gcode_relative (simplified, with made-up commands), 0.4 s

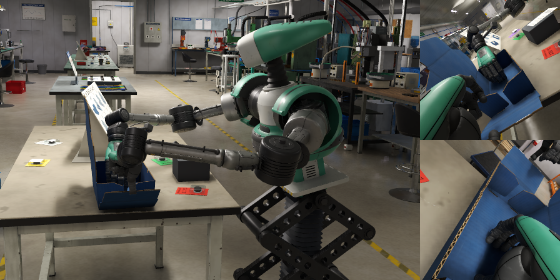R 570 -53 18, 4 1 -100, 1 100 1, 51, tips 15 14 125, 21 80 126, 4 80 125, -13 81 121, -28 83 109. L 575 232 105, 2 -38 -92, -3 92 -38, 29, tips 16 -17 107, 16 -77 107, 6 -43 74, -10 -41 66, -22 -39 60. Base. Camera 705 1524 494, -25 -95 -20, -97 25 3

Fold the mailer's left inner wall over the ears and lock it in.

T1 G91 G1 X0.0 Y0.0 Z0.0 A0.0 B0.0 C0.0 S55.6
T1 M100 (index) -0.7 1.1 -0.7
T2 G91 G1 X-10.1 Y74.0 Z2.0 A12.2 B0.5 C0.1 S28.1
